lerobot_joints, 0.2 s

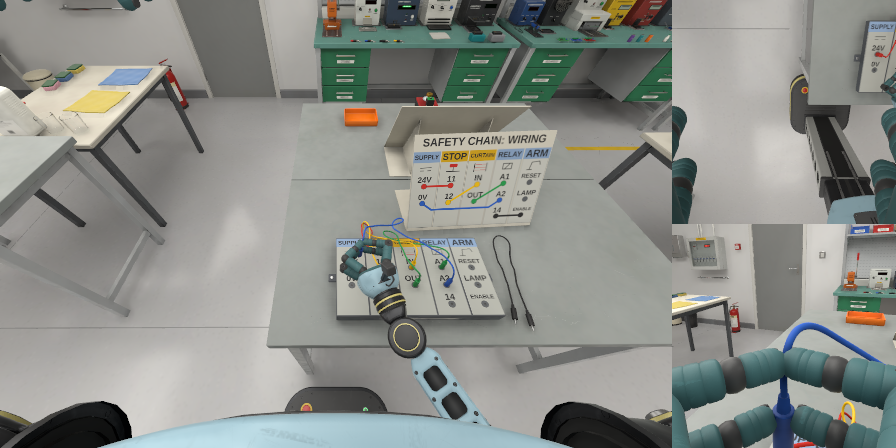R joints -27 12 -27 118 68 9 20, 441 -52 1046, 93 36 4, 36 -93 0, 0, tips 19 -6 108, 19 6 109, -19 11 108, -19 -12 108. L joints 153 24 -138 53 -39 115 -74, 467 272 1469, 0 0 -100, 0 -100 0, 112, tips 19 66 131, 19 -66 131, -19 -66 131, -19 66 131. Torso joints 833. Base. Head 0 53. Camera 125 1 1525, 61 0 -80, 0 -100 0
{"right_j1.pos": -26.7, "right_j2.pos": 12.2, "right_j3.pos": -27.2, "right_j4.pos": 118.5, "right_j5.pos": 68.0, "right_j6.pos": 9.2, "right_j7.pos": 20.0, "right_grip.pos": 0, "right_thumb_x.pos": 18.6, "right_thumb_y.pos": -5.9, "right_thumb_z.pos": 108.1, "right_index_x.pos": 18.6, "right_index_y.pos": 6.4, "right_index_z.pos": 108.7, "right_middle_x.pos": -18.6, "right_middle_y.pos": 10.9, "right_middle_z.pos": 108.1, "right_ring_x.pos": -18.6, "right_ring_y.pos": -11.7, "right_ring_z.pos": 108.4, "left_j1.pos": 153.2, "left_j2.pos": 23.6, "left_j3.pos": -137.7, "left_j4.pos": 52.9, "left_j5.pos": -38.6, "left_j6.pos": 114.8, "left_j7.pos": -73.9, "left_grip.pos": 100, "left_thumb_x.pos": 18.6, "left_thumb_y.pos": 66.1, "left_thumb_z.pos": 131.0, "left_index_x.pos": 18.6, "left_index_y.pos": -66.1, "left_index_z.pos": 131.0, "left_middle_x.pos": -18.6, "left_middle_y.pos": -66.1, "left_middle_z.pos": 131.0, "left_ring_x.pos": -18.6, "left_ring_y.pos": 66.1, "left_ring_z.pos": 131.0, "t1.pos": 832.5, "forward.pos": 0.0, "left.pos": 0.0, "turn_left.pos": 0.0, "pan.pos": 0.1, "tilt.pos": 52.7}

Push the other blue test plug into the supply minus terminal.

{"right_j1.pos": -26.9, "right_j2.pos": 6.4, "right_j3.pos": -34.9, "right_j4.pos": 105.8, "right_j5.pos": 60.8, "right_j6.pos": 29.3, "right_j7.pos": 21.4, "right_grip.pos": 0, "right_thumb_x.pos": 18.6, "right_thumb_y.pos": -0.9, "right_thumb_z.pos": 104.5, "right_index_x.pos": 18.6, "right_index_y.pos": -3.2, "right_index_z.pos": 101.6, "right_middle_x.pos": -18.6, "right_middle_y.pos": 1.5, "right_middle_z.pos": 101.3, "right_ring_x.pos": -18.6, "right_ring_y.pos": -2.6, "right_ring_z.pos": 102.2, "left_j1.pos": 153.1, "left_j2.pos": 23.5, "left_j3.pos": -137.7, "left_j4.pos": 52.7, "left_j5.pos": -38.7, "left_j6.pos": 114.8, "left_j7.pos": -74.0, "left_grip.pos": 100, "left_thumb_x.pos": 18.6, "left_thumb_y.pos": 66.1, "left_thumb_z.pos": 131.0, "left_index_x.pos": 18.6, "left_index_y.pos": -66.1, "left_index_z.pos": 131.0, "left_middle_x.pos": -18.6, "left_middle_y.pos": -66.1, "left_middle_z.pos": 131.0, "left_ring_x.pos": -18.6, "left_ring_y.pos": 66.1, "left_ring_z.pos": 131.0, "t1.pos": 832.5, "forward.pos": 0.0, "left.pos": 0.1, "turn_left.pos": 0.0, "pan.pos": 0.1, "tilt.pos": 52.6}
